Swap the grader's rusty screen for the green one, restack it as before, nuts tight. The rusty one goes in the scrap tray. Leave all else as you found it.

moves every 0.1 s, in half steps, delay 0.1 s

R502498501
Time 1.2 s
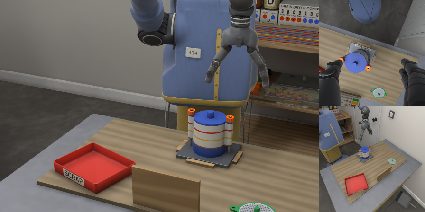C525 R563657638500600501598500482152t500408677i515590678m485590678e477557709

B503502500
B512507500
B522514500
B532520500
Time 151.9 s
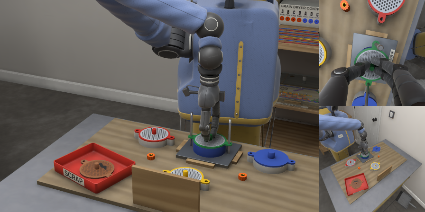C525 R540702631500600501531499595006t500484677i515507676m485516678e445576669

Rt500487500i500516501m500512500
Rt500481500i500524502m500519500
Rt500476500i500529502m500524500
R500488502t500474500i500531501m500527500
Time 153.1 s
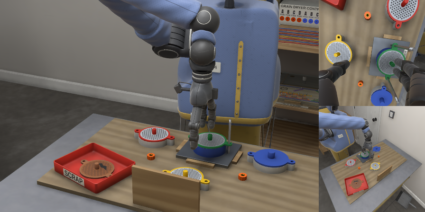C525 R532693611500600501535499594122t500427676i515571678m485572678e445573671

R461522405498506500500e509526469
R463526408498506500500e514528466
R470528419497506503500
R477524440497506503500
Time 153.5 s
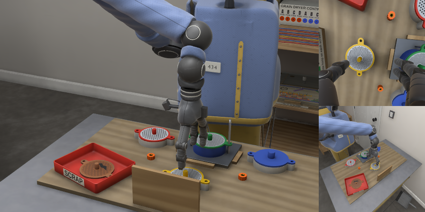C525 R523698590501600502539498592123t500427676i515571678m485572678e447578665

R487520464
R496510484
R501502496
hold
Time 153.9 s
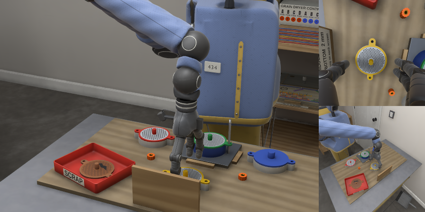C525 R520702583500600501541499591123t500427676i515571678m485572678e449582661

hold
R502506501
R502516501
R502524500
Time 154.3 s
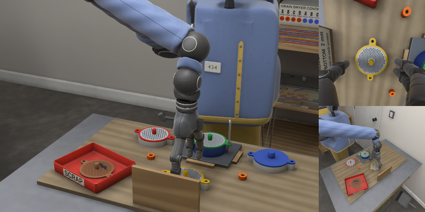C525 R520703583500600501541500591123t500427676i515571678m485572678e449583660

R502530500
R502530500
R502528501
R502522501e496512493
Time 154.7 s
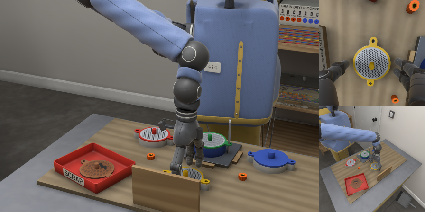C525 R520711582500600501541499591123t500427676i515571678m485572678e448587657

R502516501
R503506503
hold
hold
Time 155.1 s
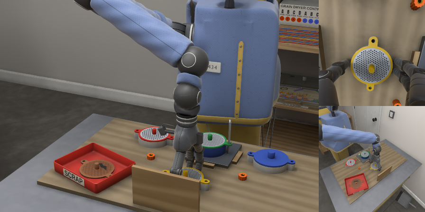C525 R520714583500600500541500591123t500427676i515571678m485572678e449588657

hold
Rt500506500i500494500m500494500
hold
Ri500494500m500494500
Ri500494500m500494500
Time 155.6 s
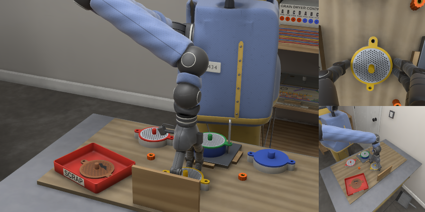C525 R520713583500600500541500591115t500431676i515567678m485568678e448588657

Rt500501500i500494500m500494500
Rt500502500i500494500m500494500
Rt500504500i500494500m500494500
Rt500504500i500494500m500494500
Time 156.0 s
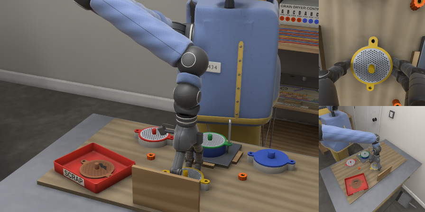C525 R520713583500600500541500591106t500433676i515561678m485561678e448588657

Rt500503501i500497501m500497501
Rt500509501i500493501m500494501
Rt500515501i500489501m500490501
Rt500517500i500488500m500488500
Rt500518500i500486500m500486500
Rm500486499
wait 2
R502486501
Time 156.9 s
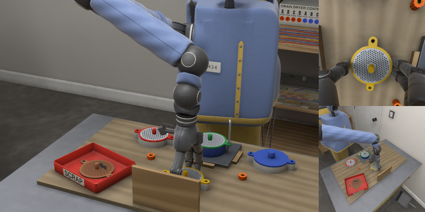C525 R520713583500600500541500591101t500435677i515558678m485558678e448588657

R503472505
R511450520
R520432538
R526426557e494460536
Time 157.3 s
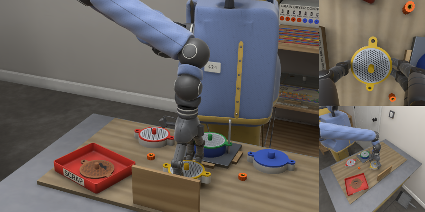C525 R521706585500600500541500591101t500435677i515558678m485558678e448585659

R533428570500500500500e493458541
R535432576e493460539
R537434577e494464536
R538438579e494468534
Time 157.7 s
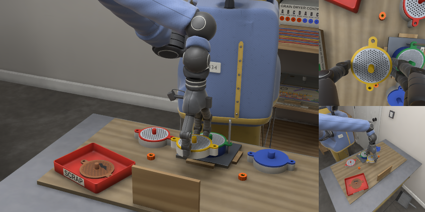C525 R529689603500600499541501591101t500435677i515558678m485558678e446573670

R538442581e496470534
R540446583e498470533
R541452585e497474530
R538462579e495480524
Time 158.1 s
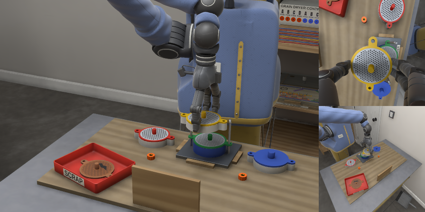C525 R536679618500600499541501591101t500435677i515558678m485558678e446568676

R532478566e497488515
R522498542
R513512520
R506512507
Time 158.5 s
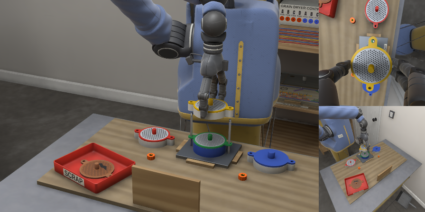C525 R542677631500600500541500591101t500435677i515558678m485558678e446564680

hold
hold
hold
hold
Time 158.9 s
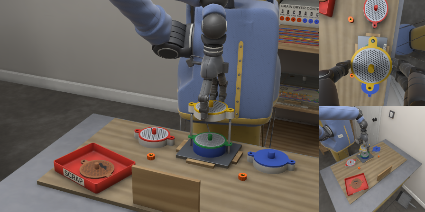C525 R542677631500600500541500591101t500435677i515558678m485558678e446565679

hold
R500500502
R500504502
R502508501
R502508501
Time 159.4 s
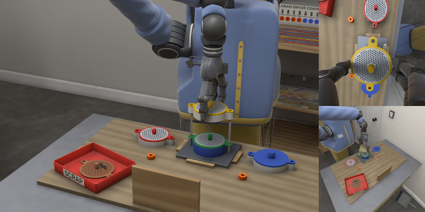C525 R542678631500600500541500591101t500435677i515558678m485558678e446565679

R502506501
R502506501
hold
hold
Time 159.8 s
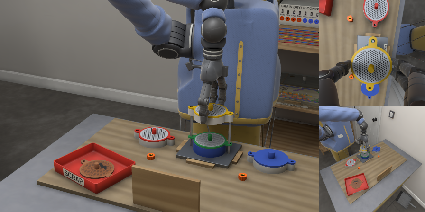C525 R542681631500600500541500591101t500435677i515558678m485558678e446566678

hold
R503506503
R502520501
R502534501e496518484
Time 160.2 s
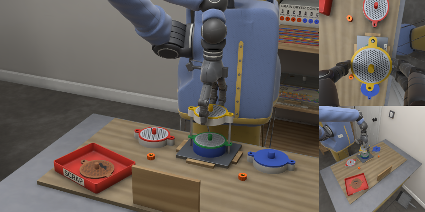C525 R542682631500600500541500591101t500435677i515558678m485558678e446567677

R502546501e495522479
R502550501e494526475
R502550501e496528474
R502544501e494526477
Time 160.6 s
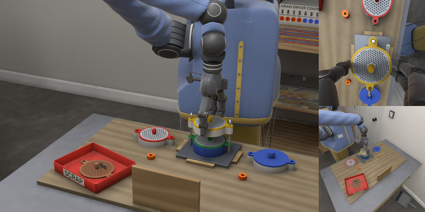C525 R542693631500600500541500591101t500435677i515558678m485558678e446571673

R502536501e495524481
R502524501e495518487
R503516503e496512491
hold
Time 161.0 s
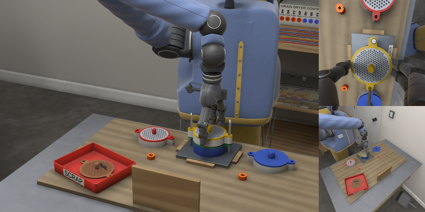C525 R542700631500600501541500591101t500435677i515558678m485558678e446576668

R502498501
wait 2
R502500501t500509500i500493500m500493500
Rt500500501i500500501m500500501
R502500501t500499500i500502500m500502500
Rt500498500i500503500m500503500
Rt500497500i500504500m500504500
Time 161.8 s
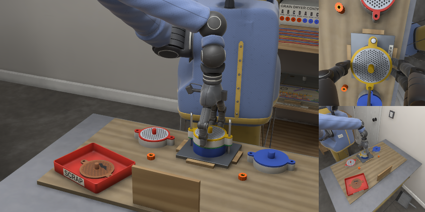C525 R542701631500600500541500591105t500433677i515560679m485560678e446576668

Rt500493500i500508500m500508500
Rt500493500i500510500m500510500
R502498501t500496500
hold
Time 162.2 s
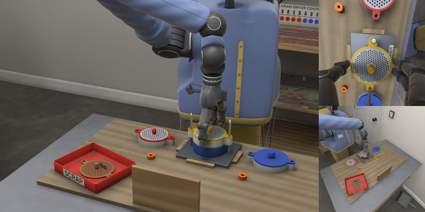C525 R542701631500600500541500591118t500427677i515567679m485567678e446576668

R502488501t500501500
R500476502
R490470509
R473474517
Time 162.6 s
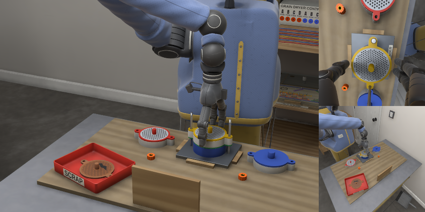C525 R542698631500600500541500591122t500427677i515571679m485571678e445574670

R447484527e443500545
R423496537e423508558
R410504544e414518562
R406510547e413524564
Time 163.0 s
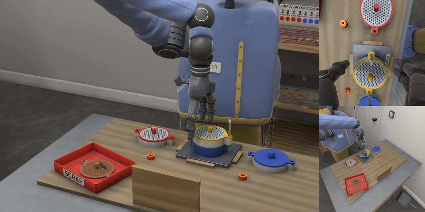C525 R530696636500600500541500591122t500427677i515571679m485571678e435575678

R408512547e415528568
R410516546e418532569
R414516543e424534568
R425514539e431534562
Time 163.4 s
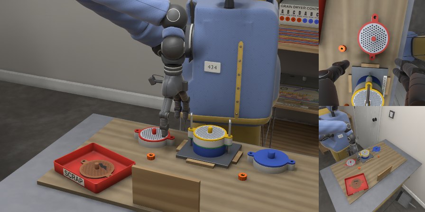C525 R509699646501600500541500591122t500427677i515571679m485571678e416581694

R443510530e450528549
R465506519
R485500508
R499498502
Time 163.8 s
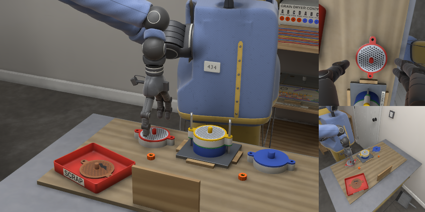C525 R496702653501600500541499591122t500427677i515571679m485571678e404586705

R502498501
hold
R502498501498500500500
R502504501
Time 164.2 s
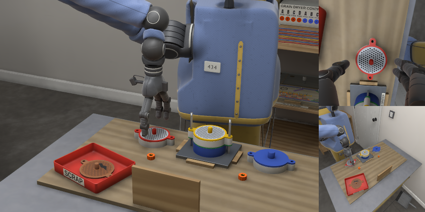C525 R496702653500600500541500591122t500427677i515571679m485571678e405586705

R502512501
R502522500
R504530499
R502532501
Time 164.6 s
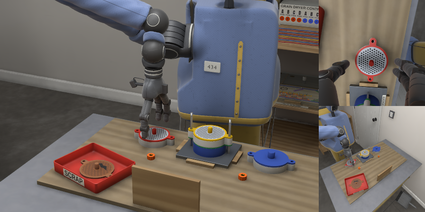C525 R496706653500600500541500591122t500427677i515571679m485571678e404589702

R502528501e495514489
R502524501
R502518501
R502508501
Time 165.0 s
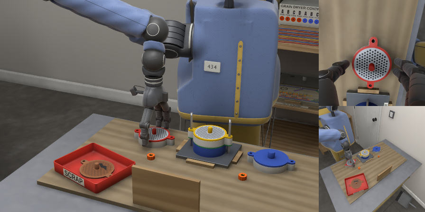C525 R496713653500600500541500591122t500427677i515571679m485571678e404591699

hold
hold
R502498501t500506500i500496500m500496500
hold
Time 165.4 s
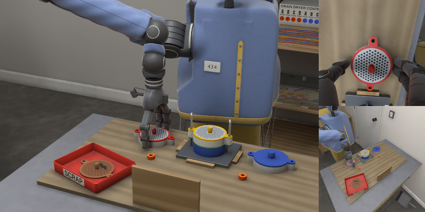C525 R496713653500600500541500591121t500428677i515571679m485571678e404591699

Rm500495500
Ri500496500m500495500
Rt500501500m500495500
Rt500502500i500496500m500495500
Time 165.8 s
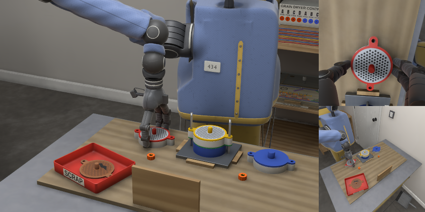C525 R496713653500600500541500591111t500432677i515566678m485565678e404592699

Rt500503500i500496500m500495500
Rt500504500i500496500m500495500
Ri500496500m500495500
Rt500499500i500496500m500501500
Rt500501500i500500499m500499500
Rt500508500i500496500m500494500
Rt500515500i500492500m500489500
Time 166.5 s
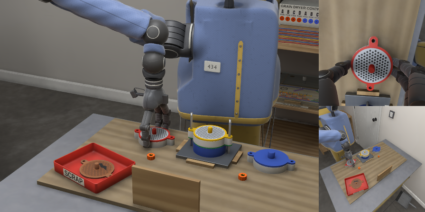C525 R496713653500600500541500591103t500435676i515561678m485561678e404591699

Rt500517500i500488500m500487500
hold
Rt500517500i500486500m500485500
hold
Ri500487500
hold
R502494501
R502482501
R502464501
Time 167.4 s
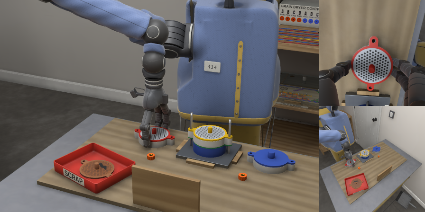C525 R496713653500600500541500591101t500436676i515560678m485560678e404591699

R502442501
R506422501e505466538
R512408497e511456538
R517402494e516456531
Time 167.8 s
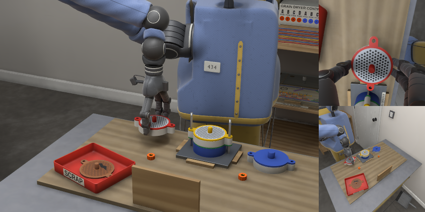C525 R496699653500600499541500591101t500436676i515560678m485560678e405586705

R524402490e522456523
R534406488e532454513
R545412483e541454500
R558422476e550454486
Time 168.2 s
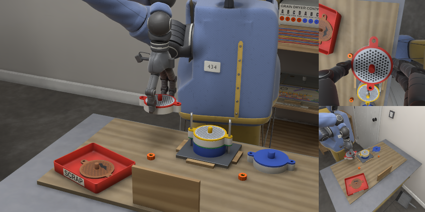C525 R503676649500600499541500591101t500436676i515560678m485560678e413572710

R571438469e558458469
R581456462e565464454
R587478461e566474443
R589498460e567484435
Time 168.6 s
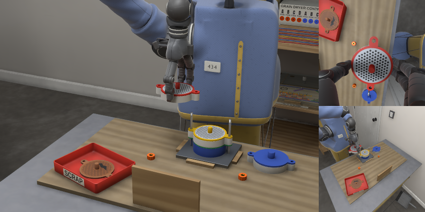C525 R520666641500600500541500591101t500436676i515560678m485560678e429563700

R589514460e565496429
R584526463e559504430
R573536468e549512437
R554538477e535516448
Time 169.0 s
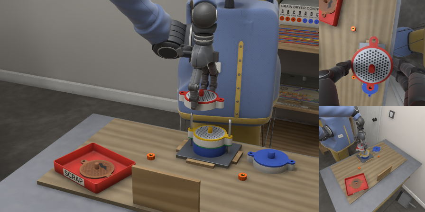C525 R538672632499600500541500591101t500436676i515560678m485560678e444562685

R530530489
R512520497
R502508501
hold
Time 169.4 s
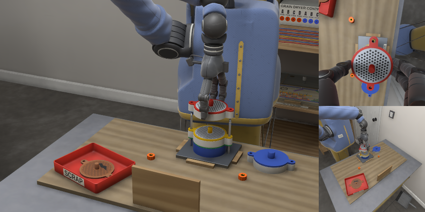C525 R542677631500600500541500591101t500436676i515560678m485560678e447564680

hold
hold
R502502500
R504504499
R504506499
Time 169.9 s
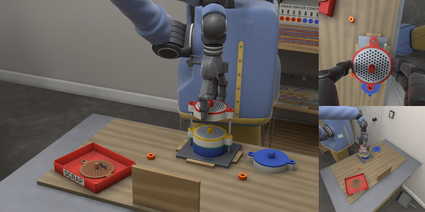C525 R542678630500600500541500591101t500436676i515560678m485560678e446564680

R502508501
R502510501
R502508501
hold
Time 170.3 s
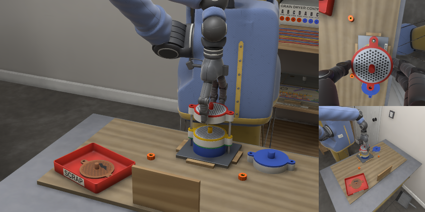C525 R542680630500600500541500591101t500436676i515560678m485560678e446566678

hold
hold
R502506501
R502518501
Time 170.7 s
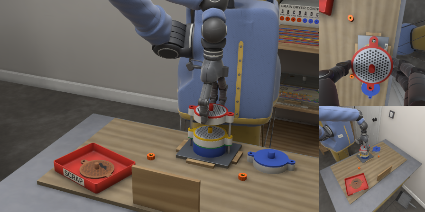C525 R542681630500600500541500591101t500436676i515560678m485560678e446566678

R502534501
R502542501e497522478
R502542501e499520480
R502536501500500500500e498520482
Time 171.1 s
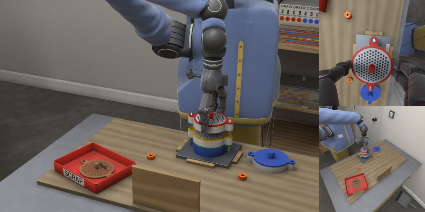C525 R542690630500600500541500591101t500436676i515560678m485560678e447570673

R502524501
R502512501
R502504501
hold
